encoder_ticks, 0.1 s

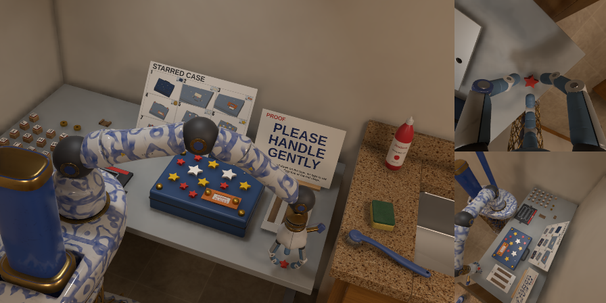R joints 76 66 -6 61 7 54 95, 173 -592 35, 1 1 -100, -100 -4 -1, 40, tips 0 -28 147, 24 14 147, -24 14 147. Torso joints 581. Base. Camera -831 -570 1215, 76 15 -63, 26 -96 9
2918,2794,1981,2740,2129,2664,3127,40,0,-28,147,24,14,147,-24,14,147,581,0,0,2048

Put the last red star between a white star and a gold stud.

2918,2796,1980,2741,2131,2662,3129,34,0,-24,147,20,12,147,-20,11,147,581,0,0,2048
